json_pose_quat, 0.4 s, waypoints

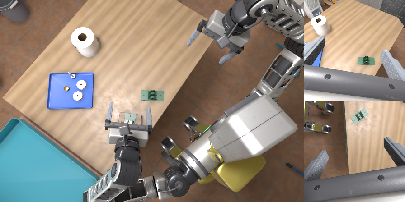R 321 -118 468, 10 30 -95, 88 41 22, 110. L 348 181 407, 67 -55 -49, -71 -68 -21, 110. Base. Camera 226 193 1026, 15 -13 -98, -65 -76 0
{"right": {"position": [0.321, -0.118, 0.468], "rotation": [0.038, -0.520, -0.840, -0.153], "gripper": 0.110}, "left": {"position": [0.348, 0.181, 0.407], "rotation": [0.110, 0.773, -0.387, 0.491], "gripper": 0.110}, "base": [0.000, 0.000, 0.000]}

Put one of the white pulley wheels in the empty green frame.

{"right": {"position": [0.321, -0.118, 0.469], "rotation": [0.038, -0.520, -0.840, -0.152]}, "left": {"position": [0.347, 0.181, 0.408]}, "base": [0.000, 0.000, -0.150]}
